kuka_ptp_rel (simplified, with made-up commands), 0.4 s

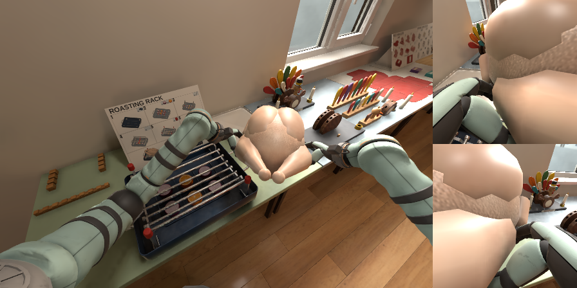R joints 44 43 -26 100 82 -75 70, 560 -120 200, -11 59 -80, 99 10 -6, 66, tips 24 2 104, 19 81 106, 7 80 105. L joints 45 24 -17 97 74 -91 71, 562 62 201, -13 -57 -81, -99 13 7, 66, tips 19 -1 104, 15 -80 105, 3 -80 104. Torso joints 255. Base. Head 16 37. Camera 143 23 626, 69 22 -69, 27 -96 -3

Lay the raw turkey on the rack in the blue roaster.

R: PTP_REL {A1 -0.08, A2 0.06, A3 0.08, A4 -0.06, A5 0.11, A6 0.08, A7 -0.18}
R: GRIP(64.5)
L: PTP_REL {A1 0.09, A2 -0.08, A3 -0.09, A4 -0.06, A5 -0.10, A6 -0.03, A7 0.07}
L: GRIP(69.0)
SET_base({forward -45.7, left 89.3, turn_left -7.84})
